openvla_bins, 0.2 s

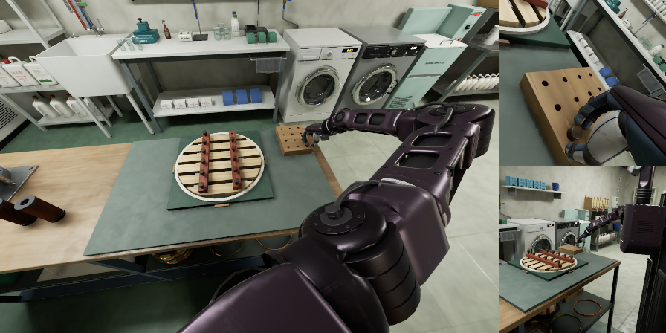R 256 -102 727, 0 62 78, -54 -66 52, 25, tips 13 20 104, 20 58 105, 5 58 105, -9 34 56, -18 32 50. Base. Head -38 52. Camera 570, 0 -62 -78

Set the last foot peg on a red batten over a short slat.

128 129 129 128 128 129 81 128 128 128 128 128 128 128 128 128 128 128 128 128 128 128 128 128 128 128 128
